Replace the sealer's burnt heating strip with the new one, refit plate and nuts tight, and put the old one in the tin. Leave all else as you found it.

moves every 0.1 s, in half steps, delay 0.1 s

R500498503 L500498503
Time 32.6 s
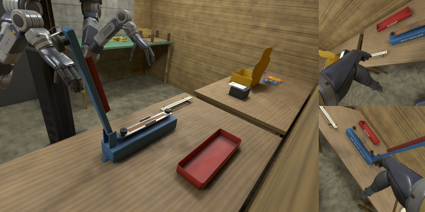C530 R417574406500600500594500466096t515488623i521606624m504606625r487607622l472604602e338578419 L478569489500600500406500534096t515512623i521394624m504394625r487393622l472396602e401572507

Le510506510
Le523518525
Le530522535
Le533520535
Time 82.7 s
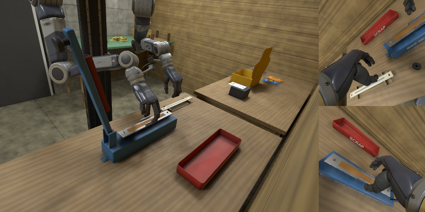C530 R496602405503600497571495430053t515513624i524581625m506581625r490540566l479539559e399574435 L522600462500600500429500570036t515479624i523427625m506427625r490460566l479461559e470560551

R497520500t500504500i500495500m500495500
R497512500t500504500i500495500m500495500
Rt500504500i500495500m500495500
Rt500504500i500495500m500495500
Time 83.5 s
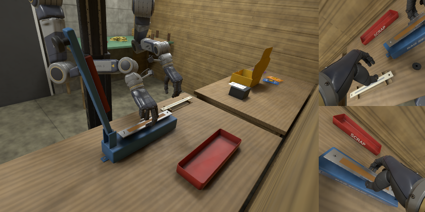C530 R496607405503600497571495430036t515518625i524570626m506570625r490540566l479539559e399574435 L522600462500600500429500570036t515479624i523427625m506427625r490460566l479461559e470560551

Rt502524495i499492498m500493497r500500497l500501498
Rt503537488i498486495m500487494l500500497
Rt504537487i498483495m500484494r500500497l501500497
Rt504537486i498481494m499482493r500500497l501501498
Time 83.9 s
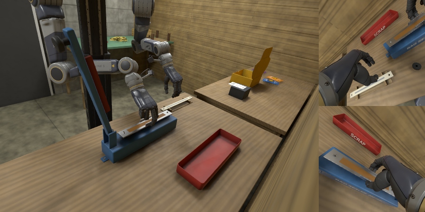C530 R495607405503600497571496430032t515522624i524569625m506569625r490540564l479539557e399574435 L522600462500600500429500570036t515479624i523427625m506427625r490460566l479461559e470560551

R500498500r500500497l501501498
Rr500500497l500500498
Rr500500497l500500498
R499496501
R497494500r500501497l500501498
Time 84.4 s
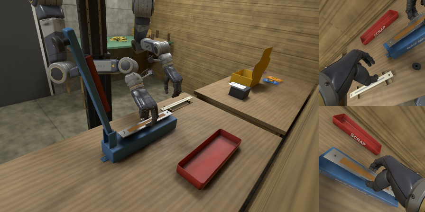C530 R496607405503600497571496430032t515522624i524569625m506569625r490540560l479540554e399574435 L522600462500600500429500571036t515479624i523427625m506427625r490460566l479461559e470560551

R496490498
R496488498
R497488500r500501499l500501499
R501488501
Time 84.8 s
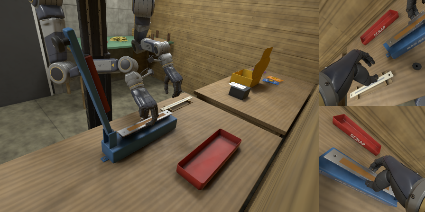C530 R495605405503600497571496430032t515522624i524569625m506569625r490541557l478541552e399574435 L522600462500600500429500570036t515479624i523427625m506427625r490460566l479461559e470560551

R503488503
R501488504r500502499
R497490503
R496490501
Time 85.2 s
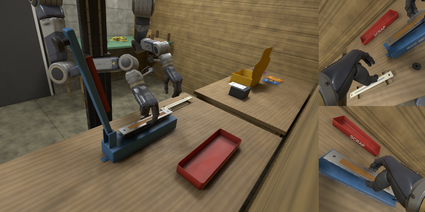C530 R496603405503600497571496430032t515522624i524569625m506569625r490542556l478542551e400574435 L522600462500600500429500570036t515479624i523427625m506427625r490460566l479461559e470560551

R494490497
R494492497
R497492500
R498492504
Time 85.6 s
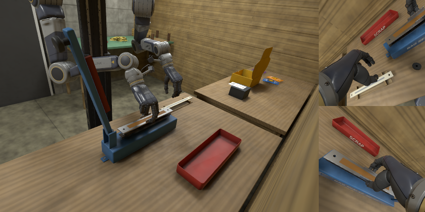C530 R496602405503600497571495430032t515522624i524569625m506569625r490543556l478542551e400574434 L522600462500600500429500571036t515479624i523427625m506427625r490460566l479461559e470560551

R500492503
R499496501
hold
hold
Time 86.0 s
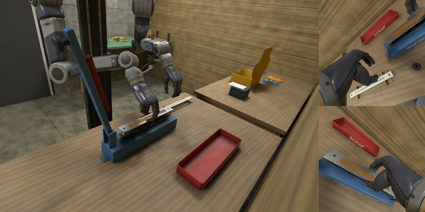C530 R496601405503600497571496430032t515522624i524569625m506569625r490543556l478542551e400574434 L522600462500600500429500570036t515479624i523427625m506427625r490460566l479461559e470560551

hold
hold
R474492519
R447486537
R421482542
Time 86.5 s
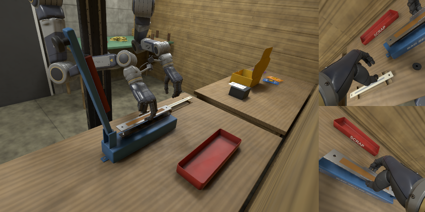C530 R490600409503600497571495430032t515522624i524569625m506569625r490543556l478542551e395575438 L522600462500600500429500571036t515479624i523427625m506427625r490460566l479461559e470560551

R403480532 L494498497
R395486497501500501500 L486496480
R395494459 L478496457
R398500437503500503500 L468498431499500499500e523538448
